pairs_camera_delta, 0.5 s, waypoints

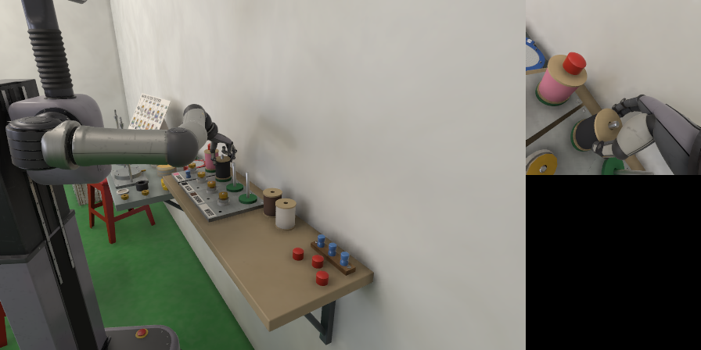R -143 -52 1130, 0 92 39, 80 -24 55, 47, tips 12 9 104, 20 68 106, 5 68 105, -8 36 47. Base. Camera 462, -1 -93 -38

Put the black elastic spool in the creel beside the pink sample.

position x=+0 y=-2 z=-1 grip=+8 thumb thumb_x=+0 thumb_y=-5 thumb_z=+0 index index_x=+0 index_y=+5 index_z=+0 middle middle_x=+0 middle_y=+5 middle_z=+0 ring ring_x=+0 ring_y=+0 ring_z=+0
